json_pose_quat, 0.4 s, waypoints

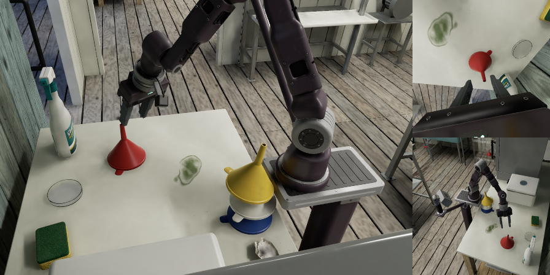R 488 -245 178, 26 -37 -89, 86 51 4, 50. Camera 487 527 692, -20 -77 -61, -97 23 3
{"arm": {"position": [0.488, -0.245, 0.178], "rotation": [0.212, 0.483, 0.844, -0.100], "gripper": 0.050}}

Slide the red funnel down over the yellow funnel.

{"arm": {"position": [0.509, -0.270, 0.162], "rotation": [0.226, 0.426, 0.869, -0.108]}}
